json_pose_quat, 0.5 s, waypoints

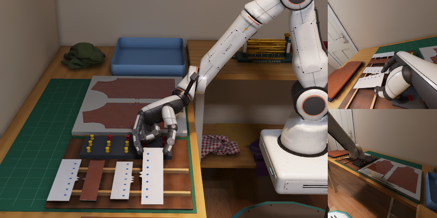R 570 162 71, 2 80 -60, 100 -2 1, 35, tips 21 29 177, 22 105 178, 9 64 89, -15 61 80, -31 59 72. Base. Camera 547 1293 785, -1 -89 -46, -100 0 1
{"arm": {"position": [0.570, 0.162, 0.071], "rotation": [0.310, -0.637, -0.627, -0.323], "gripper": 0.035, "thumb": [0.021, 0.029, 0.177], "index": [0.022, 0.105, 0.178], "middle": [0.009, 0.064, 0.089], "ring": [-0.015, 0.061, 0.080], "little": [-0.031, 0.059, 0.072]}, "base": [0.000, 0.000, 0.000]}

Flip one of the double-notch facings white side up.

{"arm": {"rotation": [0.308, -0.638, -0.627, -0.323], "gripper": 0.041, "thumb": [0.021, 0.024, 0.177], "index": [0.022, 0.110, 0.178], "ring": [-0.014, 0.060, 0.079]}}
